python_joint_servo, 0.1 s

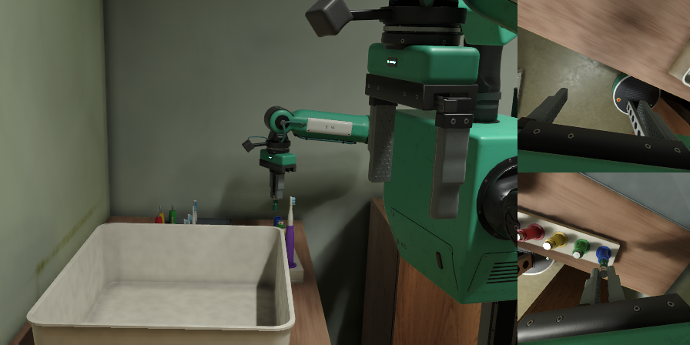R joints 98 123 -93 121 -92 96 -22, 240 -629 157, 0 0 -100, 35 -94 0, 12. L joints 166 67 -134 97 118 -116 25, 431 488 475, 0 0 -100, 0 -100 0, 110. Torso joints 596. Base. Camera 685 968 606, -23 -95 -23, -97 23 2
right.servo_j([1.717, 2.142, -1.615, 2.110, -1.599, 1.679, -0.392])
right.gripper.move(0.012)
left.servo_j([2.896, 1.174, -2.335, 1.688, 2.067, -2.016, 0.442])
left.gripper.move(0.110)
torso.move(0.596)
base.move(0.000, 0.000, 0.000)

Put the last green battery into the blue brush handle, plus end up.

right.servo_j([1.711, 2.161, -1.603, 2.116, -1.594, 1.688, -0.405])
right.gripper.move(0.008)
left.servo_j([2.894, 1.173, -2.336, 1.688, 2.066, -2.014, 0.442])
